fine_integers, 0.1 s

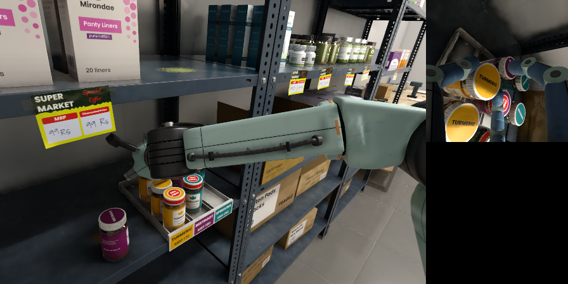R 619 210 997, 85 -18 -50, 7 -90 43, 46, tips 0 -33 147, 21 12 144, -30 18 147. Base. Camera 104 416 1295, 72 -57 -40, -59 -80 8
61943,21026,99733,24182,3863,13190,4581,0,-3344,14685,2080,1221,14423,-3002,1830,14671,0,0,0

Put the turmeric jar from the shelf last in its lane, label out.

62011,20977,99204,24435,3897,12910,3075,0,-2611,14503,2053,1202,14411,-2268,886,14373,14,-1,0
